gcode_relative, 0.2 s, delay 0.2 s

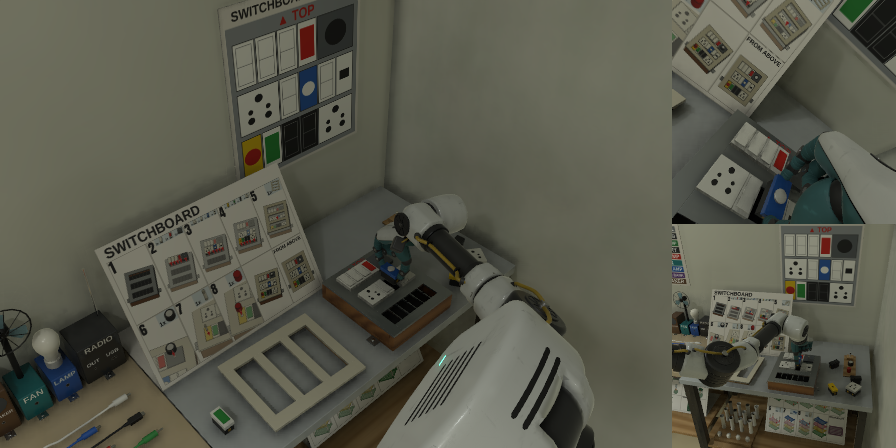R 437 -699 95, 0 0 -100, 97 -25 0, 25, tips 15 19 124, 15 73 125, 6 45 63, -10 43 56, -22 42 51. Base. Camera -24 244 1051, 42 -66 -63, -84 -54 0

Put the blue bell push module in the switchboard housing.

G91 G1 X-0.5 Y0.6 Z-5.5 A0.4 B-0.1 C0.3 S9.5
